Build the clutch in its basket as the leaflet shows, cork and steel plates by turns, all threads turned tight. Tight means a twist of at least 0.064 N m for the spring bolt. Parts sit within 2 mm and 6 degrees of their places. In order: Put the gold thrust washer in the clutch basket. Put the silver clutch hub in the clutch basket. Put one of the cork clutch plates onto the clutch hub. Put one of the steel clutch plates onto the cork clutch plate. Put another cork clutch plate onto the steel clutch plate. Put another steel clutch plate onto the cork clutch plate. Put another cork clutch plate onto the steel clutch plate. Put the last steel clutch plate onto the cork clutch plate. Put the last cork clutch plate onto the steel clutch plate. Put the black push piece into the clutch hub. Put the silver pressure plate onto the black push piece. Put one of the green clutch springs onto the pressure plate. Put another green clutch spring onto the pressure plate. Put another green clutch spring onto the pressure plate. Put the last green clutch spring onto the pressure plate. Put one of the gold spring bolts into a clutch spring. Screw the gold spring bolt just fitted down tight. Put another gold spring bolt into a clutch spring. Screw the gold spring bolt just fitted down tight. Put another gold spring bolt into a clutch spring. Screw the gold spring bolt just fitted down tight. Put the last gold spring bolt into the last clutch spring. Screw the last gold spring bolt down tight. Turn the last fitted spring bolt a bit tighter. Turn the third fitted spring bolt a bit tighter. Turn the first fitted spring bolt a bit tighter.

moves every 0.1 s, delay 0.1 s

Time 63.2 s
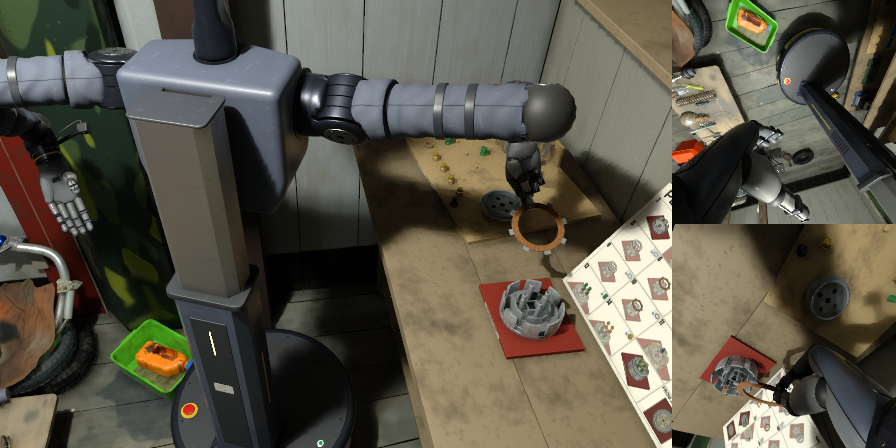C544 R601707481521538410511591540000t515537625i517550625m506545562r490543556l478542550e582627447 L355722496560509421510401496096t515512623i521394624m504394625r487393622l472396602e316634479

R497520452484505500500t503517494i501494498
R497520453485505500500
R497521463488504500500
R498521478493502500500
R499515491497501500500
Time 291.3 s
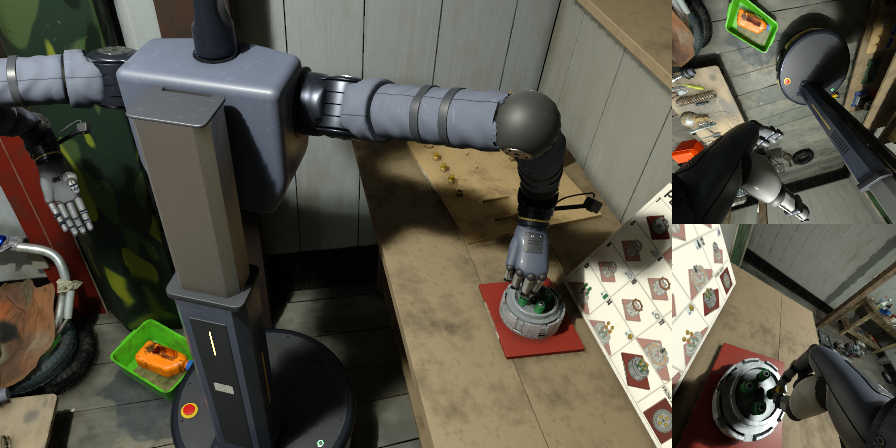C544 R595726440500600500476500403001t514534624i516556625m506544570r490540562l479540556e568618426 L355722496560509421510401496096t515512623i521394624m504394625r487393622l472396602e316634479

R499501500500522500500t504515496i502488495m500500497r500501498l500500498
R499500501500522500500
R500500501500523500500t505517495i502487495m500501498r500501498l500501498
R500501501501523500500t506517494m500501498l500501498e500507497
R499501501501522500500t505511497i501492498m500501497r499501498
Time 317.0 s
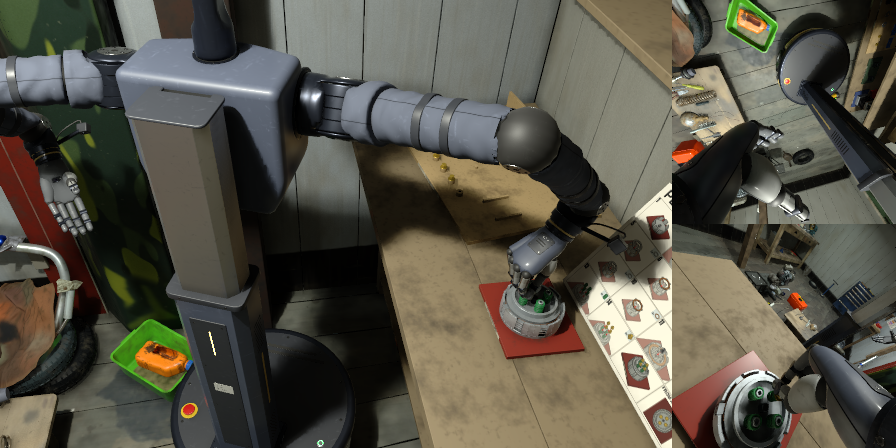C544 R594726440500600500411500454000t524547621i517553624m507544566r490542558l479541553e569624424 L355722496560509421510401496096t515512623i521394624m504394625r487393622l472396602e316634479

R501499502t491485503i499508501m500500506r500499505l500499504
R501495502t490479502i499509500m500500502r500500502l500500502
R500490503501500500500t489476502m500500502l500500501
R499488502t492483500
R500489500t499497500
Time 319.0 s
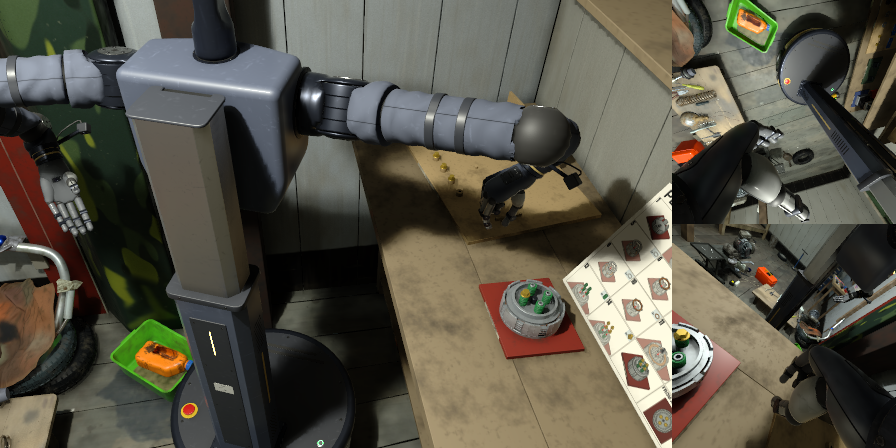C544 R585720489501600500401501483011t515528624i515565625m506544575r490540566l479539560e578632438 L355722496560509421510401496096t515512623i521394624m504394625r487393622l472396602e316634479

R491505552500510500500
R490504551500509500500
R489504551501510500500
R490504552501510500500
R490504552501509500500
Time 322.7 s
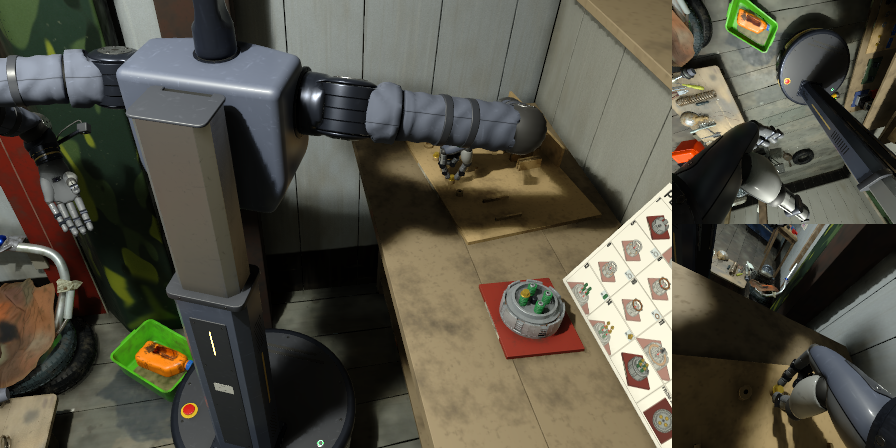C544 R574740551500600500403500524001t515534624i517557625m506544572r490540564l479539558e586657480 L355722496560509421510401496096t515512623i521394624m504394625r487393622l472396602e316634479

R500483500t501510497i501490497m500500497r500500497l501501497
R500480500t501511497i501489497m500500497r500500497
R500481500m500500497l500500498
R500489500m500500497r500500497l500500498
hold
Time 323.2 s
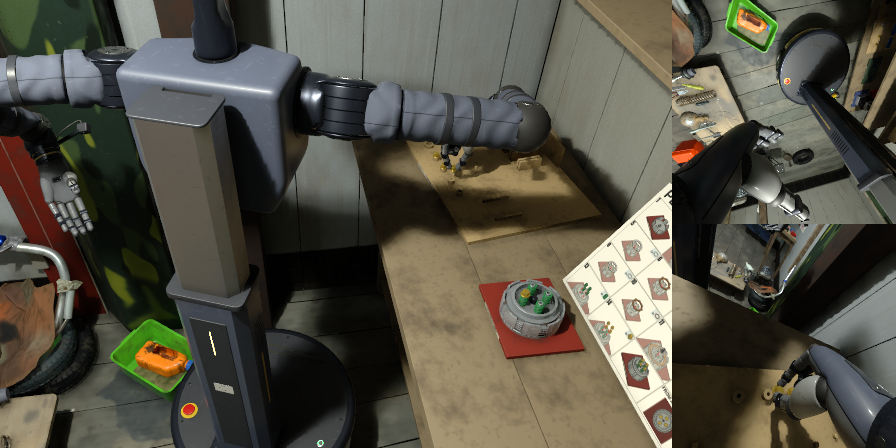C544 R574731551500600500403500524001t515534624i516556626m506544568r491540560l479540554e586654477 L355722496560509421510401496096t515512623i521394624m504394625r487393622l472396602e316634479

R500500500500500500500m500500497r499501497l500501498
hold
R501499498m500500497l500501498
R503497489500496500500
R506494477500492500500m500501498r500501499l500501499
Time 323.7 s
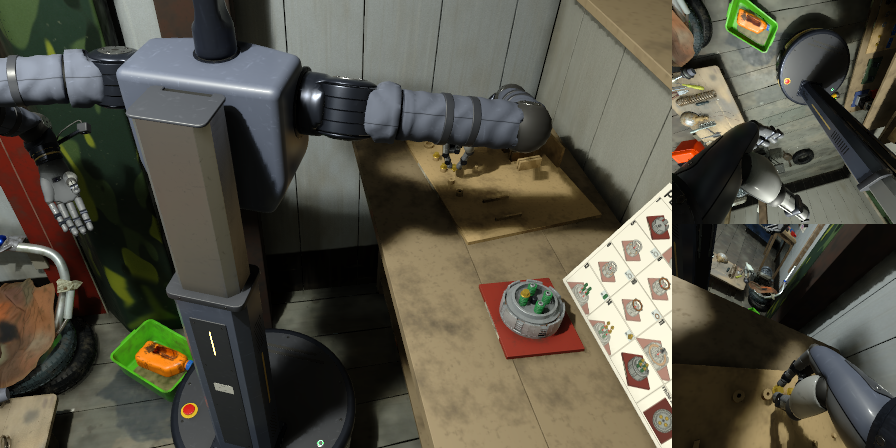C544 R574731549500600500402500522001t515534624i516556626m506544564r490541557l478541552e586653476 L355722496560509421510401496096t515512623i521394624m504394625r487393622l472396602e316634479

R510491466501488500500
R513488458501485500500
R514487454500484500500
R513488453500484501500
R513488453500483501500
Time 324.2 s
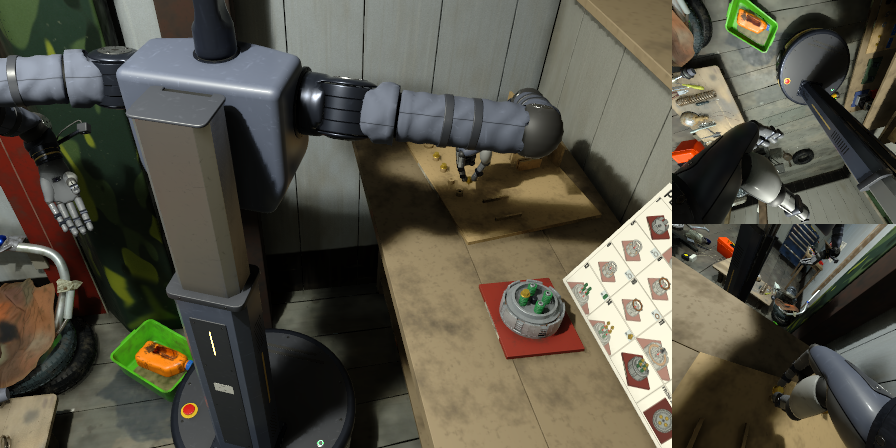C544 R580725528500600501400500497001t515534624i516556626m506545563r490542556l478542551e587647465 L355722496560509421510401496096t515512623i521394624m504394625r487393622l472396602e316634479

R514489452499483500500
R513490451499483500500
R512490451500483500500
R513491451500483500500e492487474
R512492452499483500500e491488476
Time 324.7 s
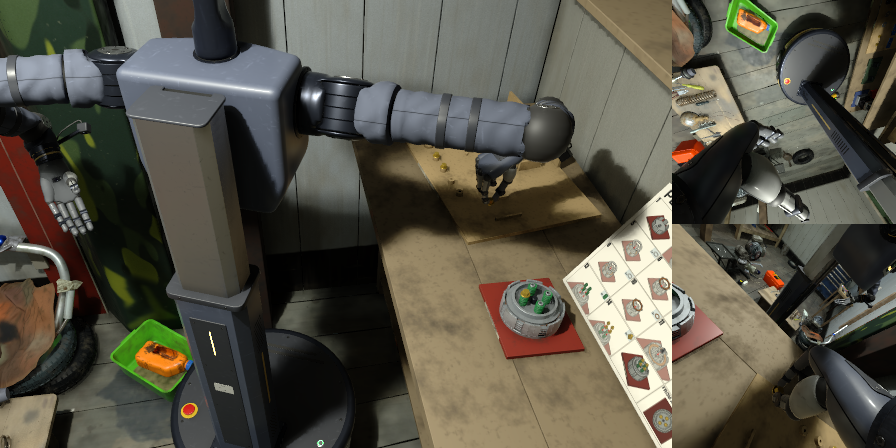C544 R588719499500600502407500462001t515534624i516556626m506545563r490542556l478542551e583637447 L355722496560509421510401496096t515512623i521394624m504394625r487393622l472396602e316634479

R512493452499483500500e490486477
R511494450499483500500e488485476
R510495450499483500500e487485477
R511496451499483500500e486484478
R510497451500483500500e485483479
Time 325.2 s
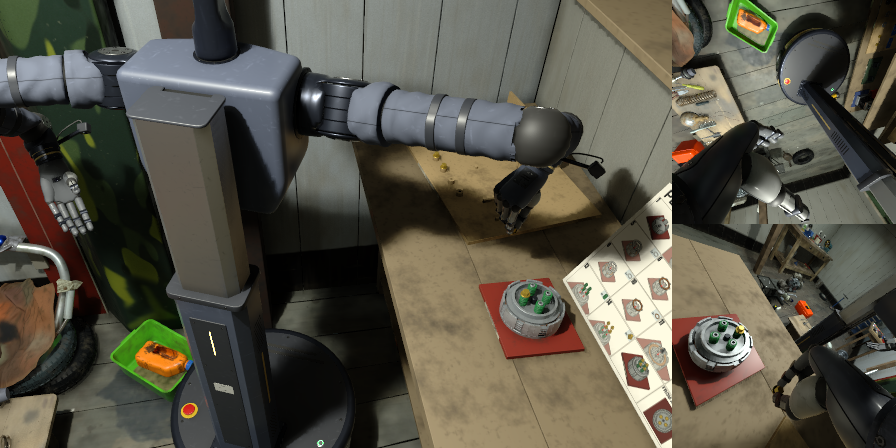C544 R595716471499600501425500434001t515534624i516556626m506545563r490542556l478542551e576629434 L355722496560509421510401496096t515512623i521394624m504394625r487393622l472396602e316634479

R510498450500483500500e485484481
R509498450499483499500e484484482
R509498451499483499500e483483483
R508499453499484500500e483486484
R507502457499485500500e485489486
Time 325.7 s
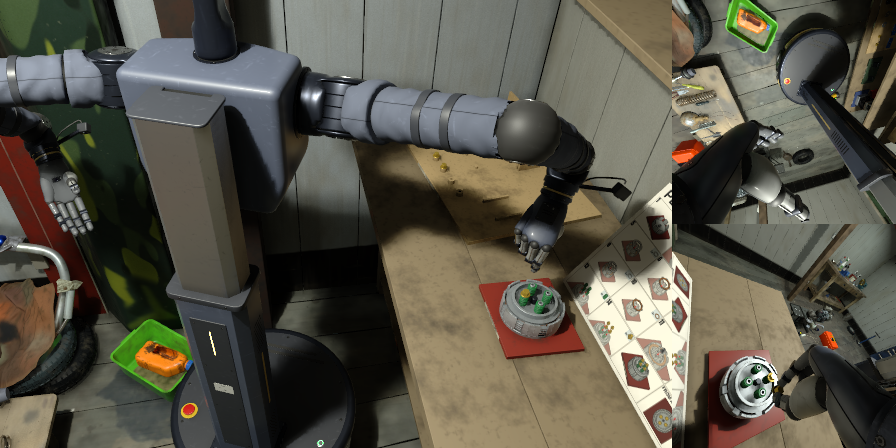C544 R600715443499600501450500414001t515534624i516556626m506545563r490542556l478542551e566620423 L355722496560509421510401496096t515512623i521394624m504394625r487393622l472396602e316634479

R505509471499490499500
R503515486500495499500
R501512496
hold
hold
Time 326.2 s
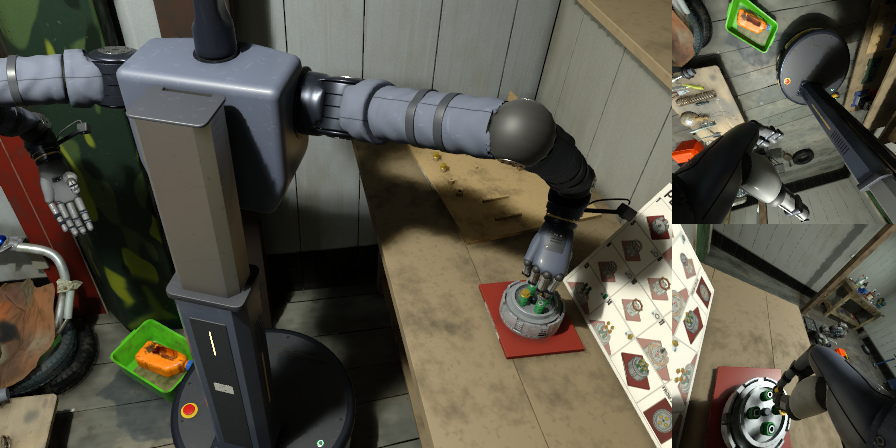C544 R601720435500600501459500409001t515534624i516556626m506545563r490542556l478542551e565619422 L355722496560509421510401496096t515512623i521394624m504394625r487393622l472396602e316634479

hold
hold
R500503501499500500500
R500507501
R500508500
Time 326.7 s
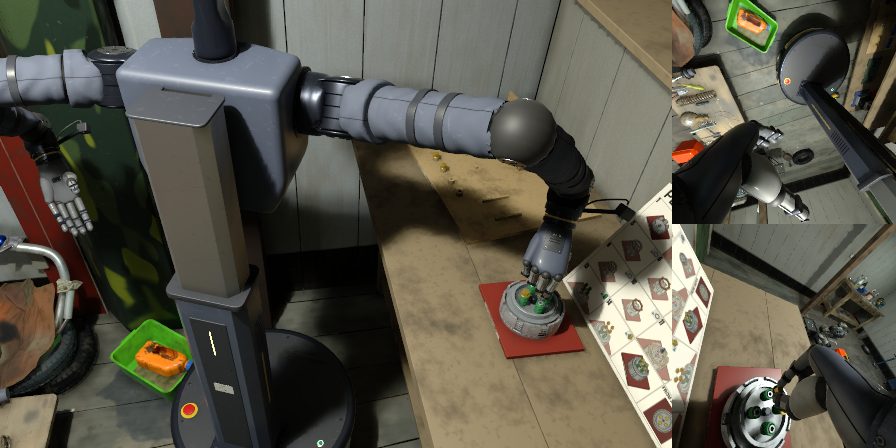C544 R601721435500600500459500409001t515534624i516556626m506545563r490542556l478542551e566619422 L355722496560509421510401496096t515512623i521394624m504394625r487393622l472396602e316634479

R500506500
hold
hold
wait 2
R499501500
hold
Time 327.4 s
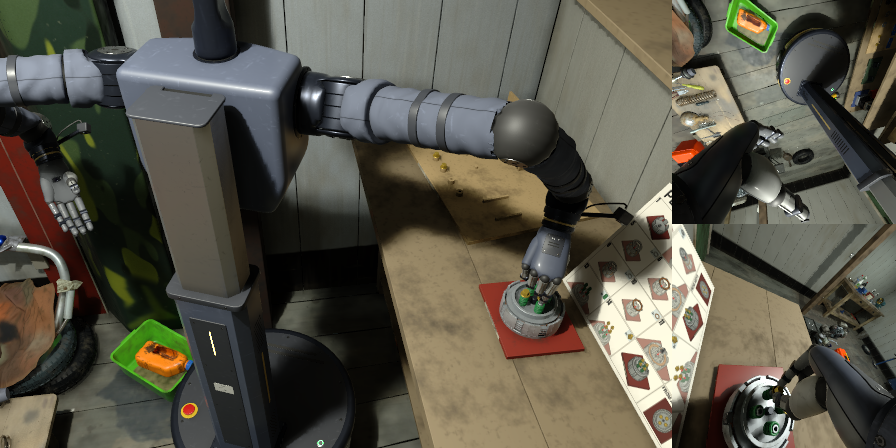C544 R601723435500600500459500409001t515534624i516556626m506545563r490542556l478542551e567620423 L355722496560509421510401496096t515512623i521394624m504394625r487393622l472396602e316634479

R500502500
R500503500
R500503500
R500503499
hold
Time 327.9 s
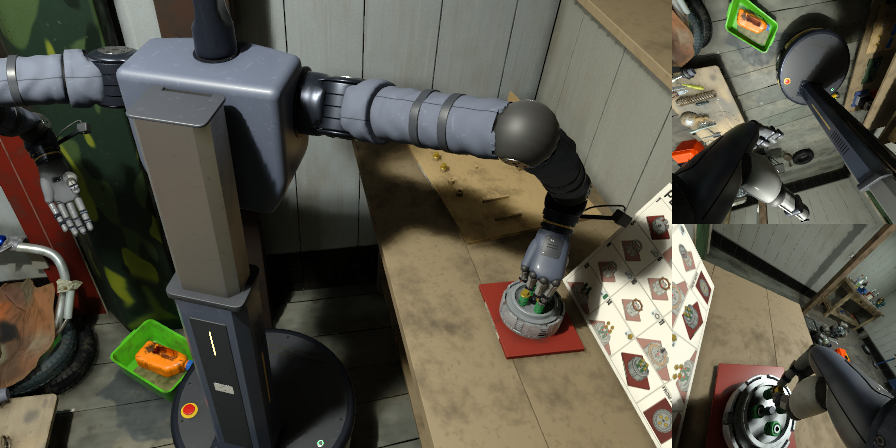C544 R601724435500600500459500409001t515534624i516556626m506545563r490542556l478542551e567621424 L355722496560509421510401496096t515512623i521394624m504394625r487393622l472396602e316634479

hold
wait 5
R499501500
R499502501
R499502501500502500500
R499501501501507500500
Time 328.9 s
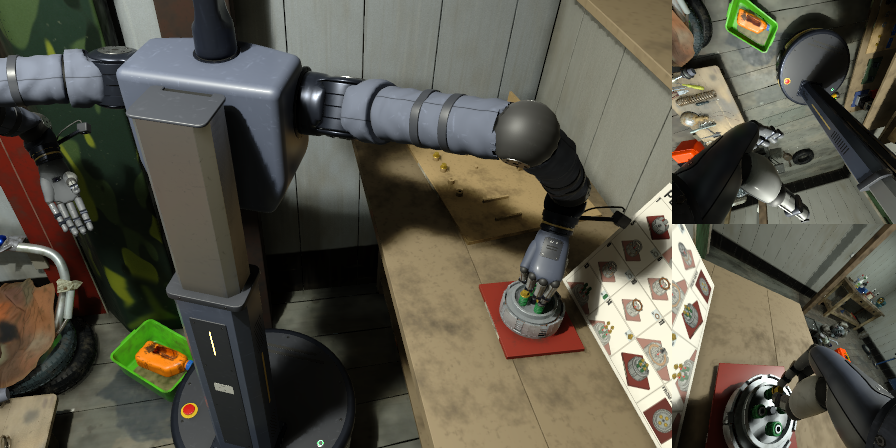C544 R601725435500600500459500409002t515534624i516556626m506545563r490542556l478542551e568621424 L355722496560509421510401496096t515512623i521394624m504394625r487393622l472396602e316634479

R499501500501524500500e502509499
R499501500500541500500
R500501501500548500500
R500501501500549500500t502512496i502492497r500501499e501514497
R500501500501550500500
